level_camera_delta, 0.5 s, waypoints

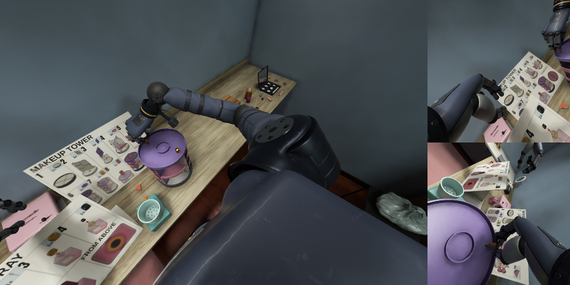R -287 475 354, -23 95 20, -71 -2 -70, 8, tips 14 33 124, 23 55 125, 5 55 125, -10 43 56, -22 42 51. L -486 392 53, -16 90 39, 34 43 -84, 22, tips 15 -29 124, 24 -65 125, 6 -65 125, -10 -41 66, -21 -39 60. Base. Head -52 55. Camera 752, 0 82 58, 100 0 0

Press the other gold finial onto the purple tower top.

R502512498499500500492t501520493i498489495m500489494r500500500l500500500 L500500500t500500500i500500500m500500500r500500500l500500500 B500500500
